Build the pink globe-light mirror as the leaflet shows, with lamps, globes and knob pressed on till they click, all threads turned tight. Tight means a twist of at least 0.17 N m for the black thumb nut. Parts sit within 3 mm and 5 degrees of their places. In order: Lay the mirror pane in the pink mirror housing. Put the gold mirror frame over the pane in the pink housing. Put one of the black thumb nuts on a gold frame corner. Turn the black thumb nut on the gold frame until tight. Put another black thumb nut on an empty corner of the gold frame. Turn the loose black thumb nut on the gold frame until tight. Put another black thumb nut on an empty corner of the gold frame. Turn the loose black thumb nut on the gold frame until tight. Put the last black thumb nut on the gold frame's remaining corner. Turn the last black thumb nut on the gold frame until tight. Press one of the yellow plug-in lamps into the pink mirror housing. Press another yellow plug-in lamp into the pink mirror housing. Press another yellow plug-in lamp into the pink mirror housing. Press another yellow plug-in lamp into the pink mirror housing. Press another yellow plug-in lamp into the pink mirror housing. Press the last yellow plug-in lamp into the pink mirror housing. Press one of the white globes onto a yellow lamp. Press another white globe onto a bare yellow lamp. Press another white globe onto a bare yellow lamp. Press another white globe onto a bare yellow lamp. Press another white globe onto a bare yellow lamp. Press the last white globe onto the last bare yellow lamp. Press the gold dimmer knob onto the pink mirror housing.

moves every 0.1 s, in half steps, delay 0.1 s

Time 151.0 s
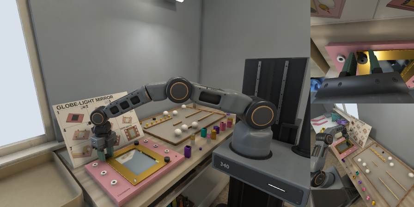C515 R442606417501600501553499585033e522529411

R500500500500390500500
R500500500500390500500
R502500500500390502500
R500498500500392502500
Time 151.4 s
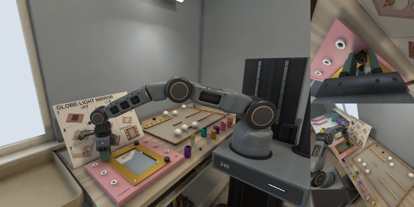C515 R442606417500600501477499597033e522529411

R500498500500390500500
R500500500500390500500
R500500500500390500500
R500498500500390500500
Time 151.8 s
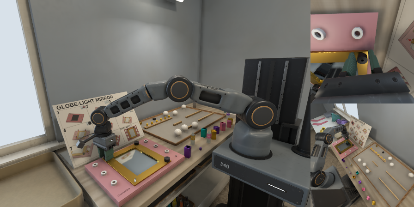C515 R442606417500600501410499543033e522528411

R500498500500390500500
R500500500498392502500
R500500500498390502500
R500500500500390500500
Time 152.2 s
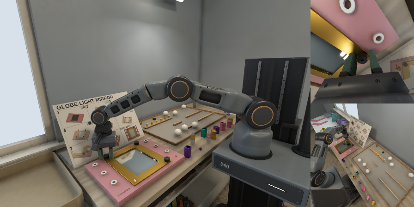C515 R442606417499600500406499467033e523528411

R500498500500390500500
R500500500500390502500
R500498500500390502500
R500500500500414502500
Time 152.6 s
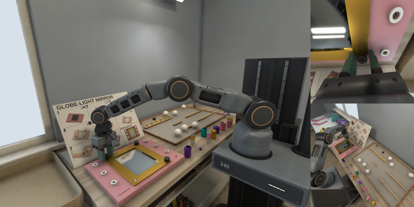C515 R442606417499600500457499410033e523528411

R500500498500456500500
R500500500
hold
hold
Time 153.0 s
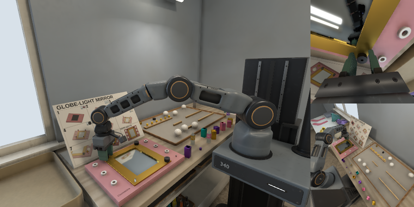C515 R442606417500600499475499403033e522528411

R500500500500500500484
hold
hold
hold
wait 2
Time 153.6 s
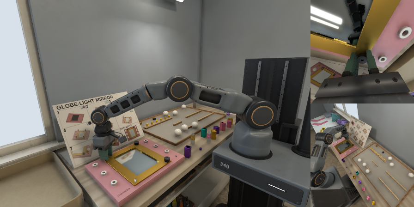C515 R442606417500600500475499403024e522528411

R500500500500524500493
R500500500500566500500
R500500500500598500500
R500500500500608500500
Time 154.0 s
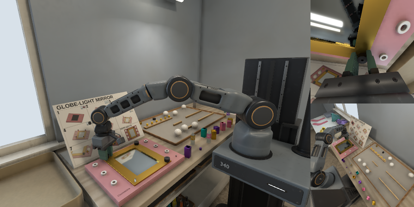C515 R442606417499600500448499415024e523528411

R500500500500610498500
R500500500500610498500
R500500500500610498500
R500500500500610498500
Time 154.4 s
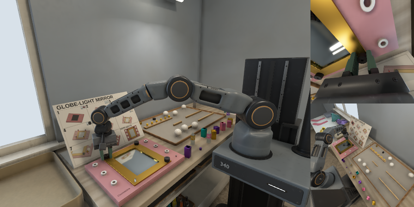C515 R442606417499600500403499477024e523528411

R500500500500610498500
R500500500500610498500
R500500500500610498504
R500500500500610498500
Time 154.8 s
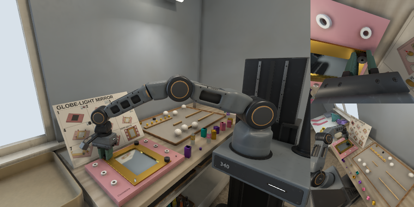C515 R442606417499600501410499544024e523528411

R500500500500610498500
R500500500500610498500
R500500500500610498500
R500500500500610498500
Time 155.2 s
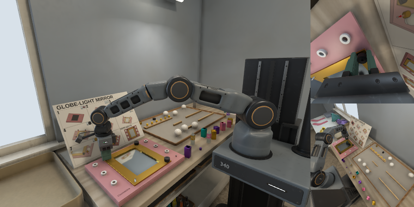C515 R442606417500600501468499595024e522529411

R500500500500610500500
R500500500500610500500
R500500500500610500500
R500500500500610500500
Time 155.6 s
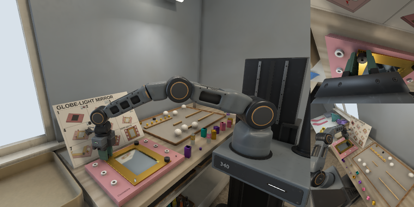C515 R442606417501600501545499590024e522529411

R500500500500610498500
R500500500500610498500
R500500500500612500500
R500500500500610500500
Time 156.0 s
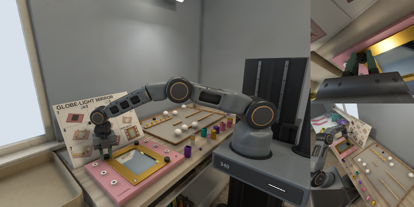C515 R442606417501600500595499532024e522530411

R500500500500610498500
R500500500500610498500
R500500500500610498500
R500500500500610498500
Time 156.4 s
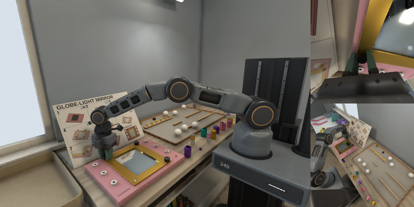C515 R442606417500600499584500446024e522529411

R500500500500610498500
R500500500500610498500
R500498500500586498500
R500498500500546498500
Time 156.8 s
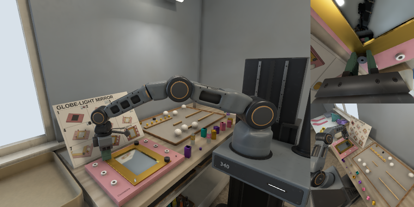C515 R442606417500600500531500405024e522529411

hold
hold
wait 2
R500498500498500500510
R500498500498500500509
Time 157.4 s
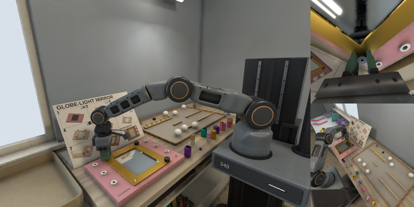C515 R442606417500600500511500401024e522529411

hold
hold
hold
hold
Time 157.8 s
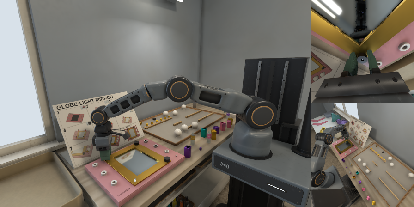C515 R442606417500600499511499401033e522529411

R500502500500492500500
R500502500500456500500
R500500498500416502500
R502500498500394502500
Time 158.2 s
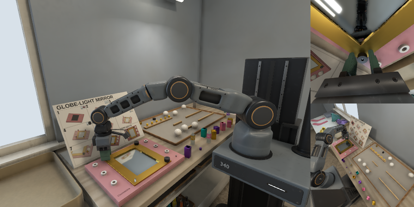C515 R442606417500600499531499405033e522529411

R502500500500390500500
R500500500500390500500
R500500500500390500500
R502500500500390500500
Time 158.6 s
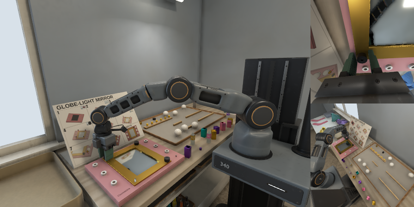C515 R442606417500600499584499446033e522529411

R500500500500390500500
R500500500500390502500
R500500500500390502500
R500500500500390500500
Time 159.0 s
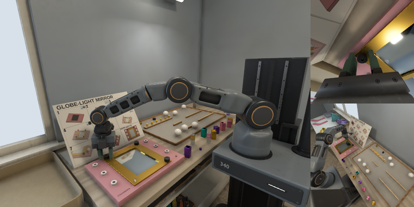C515 R442606417500600500595499531033e522529411

R500500500500390500500
R500500500500390500500
R500500500500390500500
R500500500500390500500
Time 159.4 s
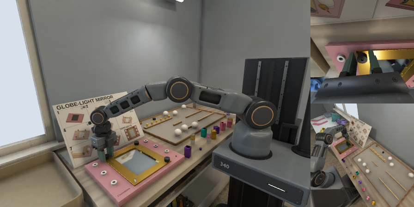C515 R442606417501600501545499590033e522529411

R500500500500390500500
R500500500498390500500
R500500500498390502500
R500500500500390502500
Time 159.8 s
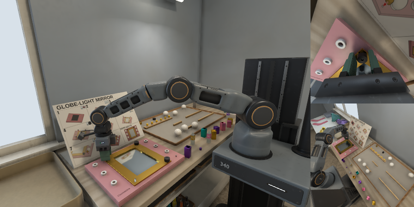C515 R442606417500600501477499597033e522529411

R500498500500390502500
R500500500500390500500
R500500500500390500500
R500500500500390502500
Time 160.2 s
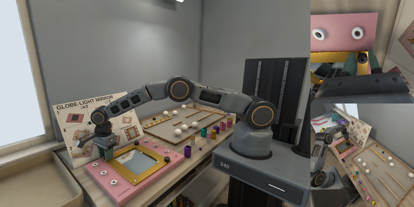C515 R442606417500600500415499552033e522528411

R500498500500390502500
R500500500500390500500
R500500500500390500500
R500500500500390502500
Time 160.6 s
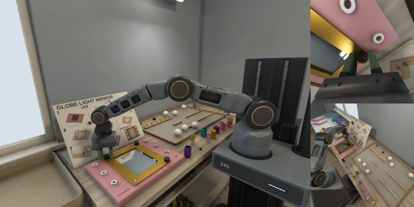C515 R442606417500600500406500467033e522528411

R500498500500392502500
R500500500500390500500
R500502500500396500500
R500500500500434502500
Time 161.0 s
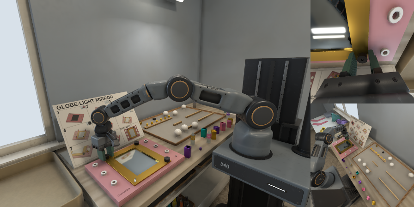C515 R442606417500600500448499415033e522528411

R500498500500474502500
R500500500500496500500
hold
R500500500
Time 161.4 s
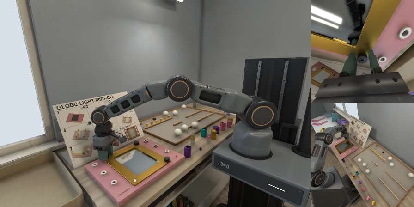C515 R442606417499600500476499403033e523528411

R500498500500500500484
hold
hold
hold
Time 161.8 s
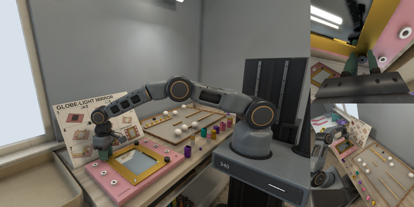C515 R442606417500600499476499403025e522528411

hold
hold
R500500500500508500500
R500500500500544500500
R500500500500584500500
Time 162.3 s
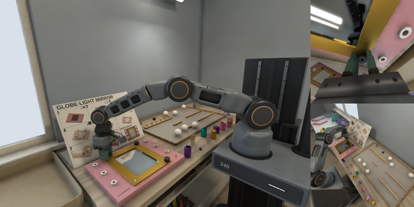C515 R442606417499600499474499403024e522528411

R500500500500606500500
R500500500500610498500
R500500500500610498500
R500500500500610498500
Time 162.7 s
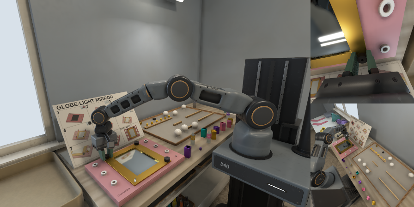C515 R442606417499600500419499441024e523528411

R500500500500610498500
R500500500500610498500
R500500500500610498500
R500500500500610498500
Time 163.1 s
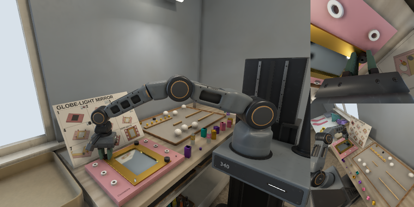C515 R442606417499600500401499516024e523528411

R500500500500610498500
R500500500500610498500
R500500500500610498500
R500500500500610498500
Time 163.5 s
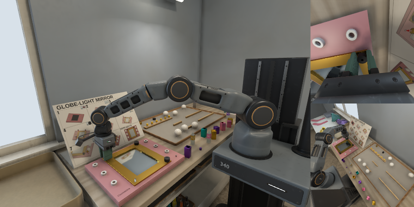C515 R442606417500600501450499587024e522529411

R500500500500610498500
R500500500500610500500
R500500500500610500500
R500500500500610500500
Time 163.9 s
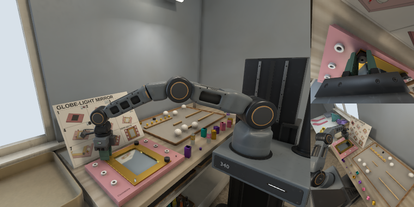C515 R442606417500600501516499599024e522529411

R500500500500610500500
R500500500500610500500
R500500500500610498500
R500500500498610498500
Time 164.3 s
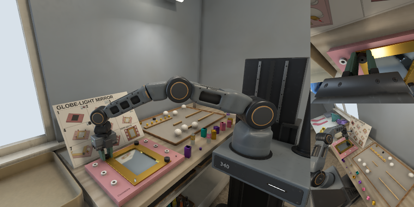C515 R442606417501600501582499558024e522529411

R500500500500612498500
R500500500500610498500
R500500500500610498500
R500500500500610498500
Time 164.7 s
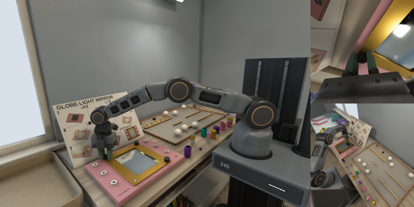C515 R442606417500600499596500473024e522529411

R500500500500610498500
R500500500500610498500
R500500500500610498500
R500500500500602498500
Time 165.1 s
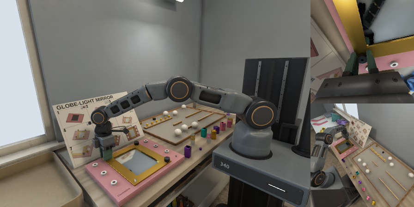C515 R442606417499600500549500413024e522529411

R500500500500566498500
R500500500498528498500
hold
hold
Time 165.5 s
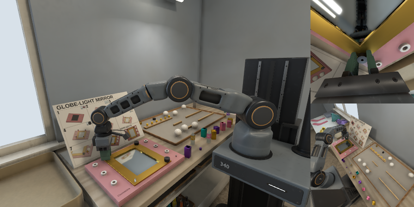C515 R442606417500600500511500401024e522529411

R500500500500498500510
R500500500500498500509
hold
hold
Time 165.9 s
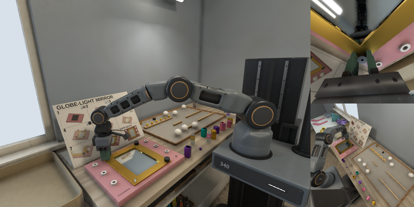C515 R442606417500600500511500401025e522529411

R500500500498494500500
R500500500498456500500
R500500500500416500500
R500500500500394502500
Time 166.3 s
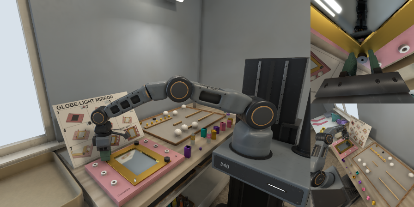C515 R442606417500600499523499403033e522529411

R502500500500390502500
R502500500500390500500
R500500500500390500500
R500500500500390500500
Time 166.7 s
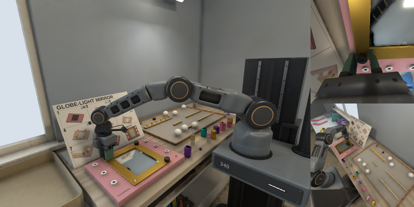C515 R442606417501600499589499455033e522529411

R500500500500390502500
R500500500500390502500
R500500500500390500500
R500500500500390500500
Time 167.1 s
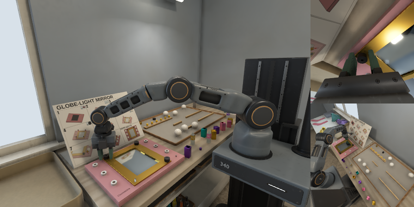C515 R442606417501600500595499531033e522529411

R500500500500390500500
R500500500500390500500
R500500500500390500500
R500500500500390500500
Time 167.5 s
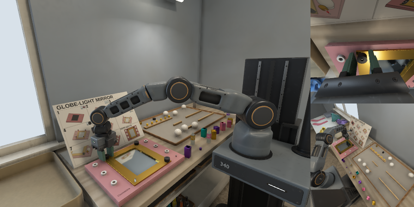C515 R442606417501600501544499590033e522529411

R500500500500390502500
R500500500498390502500
R500500500500390500500
R500498500500390500500
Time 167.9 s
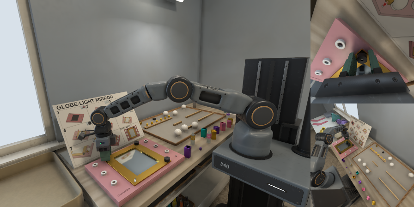C515 R442606417500600501468500595033e522529411

R500500498500390500500
R500500500500390502500
R500500500500390502500
R500498500500392500500
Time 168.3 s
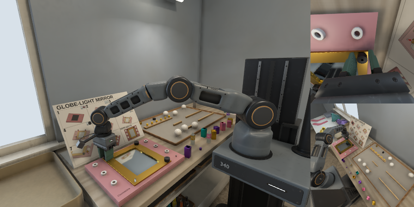C515 R442606417500600501415499552033e522529411

R500498500500392500500
R500500500500390500500
R500500500500390502500
R500500500500390502500
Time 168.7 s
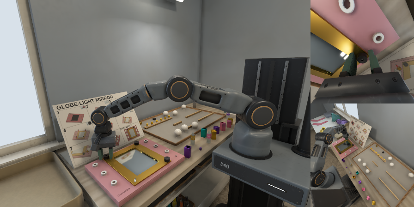C515 R442606417499600500405500467033e522528411

R500500500500390500500
R500500500500390500500
R500500500500396500500
R500500500500434500500
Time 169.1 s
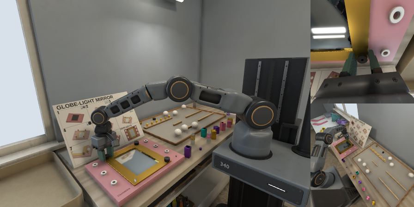C515 R442606417500600500456500410033e522529411

R500500500500474500500
hold
hold
R500500500500500500484
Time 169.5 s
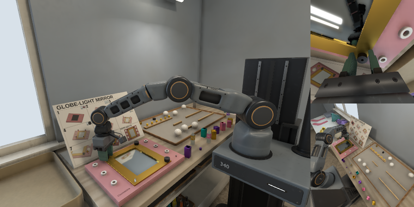C515 R442606417500600500475500403033e522529411

hold
hold
hold
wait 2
R500500500500508500500
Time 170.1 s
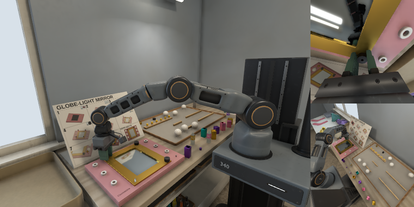C515 R442606417500600500476500403024e522529411

R500500500500544500500
R500500500500584500500
R500500500500606500500
R500500500500610500500
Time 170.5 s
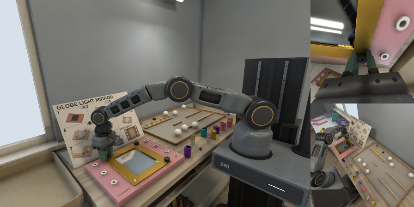C515 R442606417499600500448499415024e522529411

R500500500500610500500
R500500500500610500500
R500500500500610498500
R500500500500610498500
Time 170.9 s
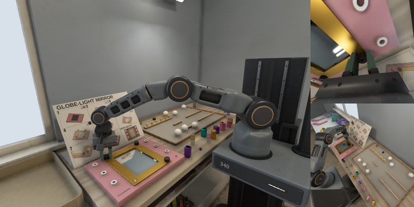C515 R442606417499600501401499487024e522528411

R500500500500610498500
R500500500500610498500
R500500500500610498500
R500500500500610498500
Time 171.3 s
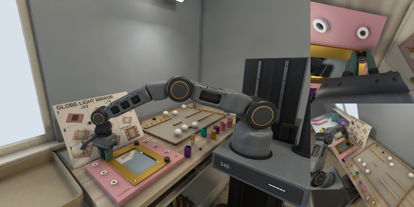C515 R442606417499600501415499553024e522528411

R500500500500610498500
R500500500500610500500
R500500500500610500500
R500500500500610500500
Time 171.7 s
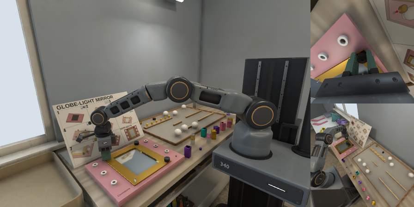C515 R442606417500600501487499599023e522529411

R500500500500610500500
R500500500500610498500
R500500500500610498500
R500500500500610500500
